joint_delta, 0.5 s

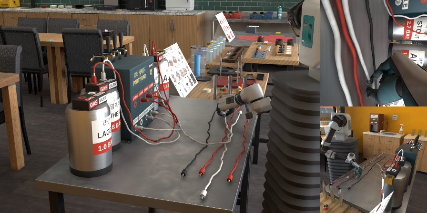R joints -32 15 108 -48 -53 28, 252 -425 13, -8 -71 -70, 99 -14 3, 4, tips 14 33 125, 16 60 126, 7 43 74, -10 40 66, -21 39 59. Torso joints 360. Base. Camera 726 1391 630, -9 -95 -30, -100 9 0

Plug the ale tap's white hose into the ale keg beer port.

R497504513507493494496t503517494i503483494m500500495r500500495l501500496 B500500500
